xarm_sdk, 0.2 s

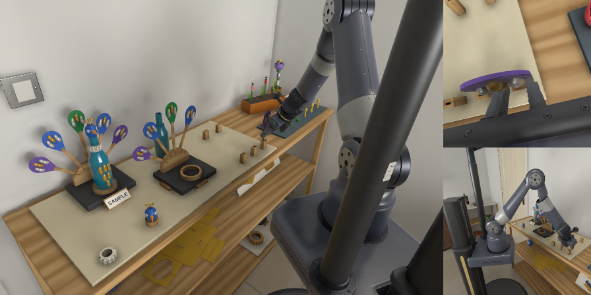R 577 -31 80, 47 27 -84, 50 -86 0, 28. Base. Camera -302 481 625, 80 -29 -52, -33 -94 2
arm.set_servo_cartesian([576.6, -30.7, 80.1, 179.7, -33.1, 30.4])
arm.set_gripper_position(214)
base.move(0.0, 0.0, 0.0)

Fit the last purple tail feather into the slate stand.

arm.set_servo_cartesian([575.0, -28.9, 80.4, 179.7, -33.1, 30.3])
arm.set_gripper_position(0)
base.move(0.0, -0.1, 0.0)
